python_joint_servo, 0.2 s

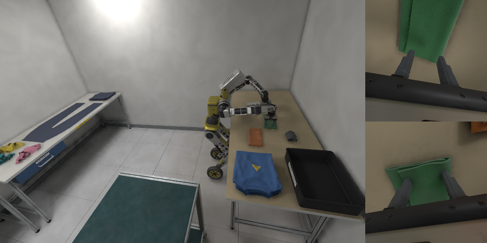R joints 106 18 -118 79 -70 71 -35, 503 -81 824, 0 0 -100, -100 1 0, 62. L joints 115 30 -117 98 -81 68 -26, 494 120 878, 21 0 -98, -98 1 -21, 46. Torso joints 299. Base. Camera 148 -1687 1913, -29 79 -54, 96 26 -13
right.servo_j([1.842, 0.306, -2.062, 1.387, -1.218, 1.234, -0.610])
right.gripper.move(0.062)
left.servo_j([1.999, 0.517, -2.039, 1.711, -1.421, 1.191, -0.455])
left.gripper.move(0.046)
torso.move(0.299)
base.move(0.000, 0.000, 0.000)

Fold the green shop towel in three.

right.servo_j([1.841, 0.310, -2.065, 1.390, -1.222, 1.229, -0.610])
left.servo_j([2.004, 0.525, -2.040, 1.718, -1.417, 1.198, -0.445])
